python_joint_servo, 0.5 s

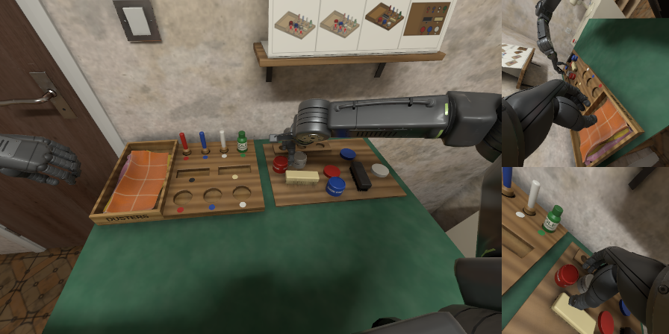R joints 109 52 -116 115 59 -66 81, 540 -212 899, -1 -1 -100, 99 -15 0, 54, tips 13 6 105, 18 73 106, 3 73 105, -11 73 102, -23 75 92. L joints 94 78 -78 105 123 -77 -72, 456 299 1001, 28 -2 -96, 9 100 1, 19, tips 16 -28 105, 18 -60 105, 3 -60 105, -10 -61 102, -23 -62 92. Torso joints 627. Base. Head -12 46. Camera 133 -16 1298, 68 -14 -72, -20 -98 0
right.servo_j([1.907, 0.916, -2.017, 2.010, 1.025, -1.155, 1.406])
right.gripper.move(0.054)
right.move_thumb(0.013, 0.006, 0.105)
right.move_index(0.018, 0.073, 0.106)
right.move_middle(0.003, 0.073, 0.105)
right.move_ring(-0.011, 0.073, 0.102)
right.move_little(-0.023, 0.075, 0.092)
left.servo_j([1.639, 1.356, -1.367, 1.832, 2.152, -1.341, -1.263])
left.gripper.move(0.019)
left.move_thumb(0.016, -0.028, 0.105)
left.move_index(0.018, -0.060, 0.105)
left.move_middle(0.003, -0.060, 0.105)
left.move_ring(-0.010, -0.061, 0.102)
left.move_little(-0.023, -0.062, 0.092)
torso.move(0.627)
base.move(0.000, 0.000, 0.000)
head.move(-0.202, 0.801)

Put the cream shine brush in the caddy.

right.servo_j([1.893, 0.993, -2.038, 2.076, 0.969, -1.165, 1.444])
right.move_little(-0.023, 0.075, 0.091)
left.servo_j([1.639, 1.357, -1.366, 1.834, 2.152, -1.341, -1.262])
left.gripper.move(0.018)
left.move_index(0.018, -0.060, 0.106)
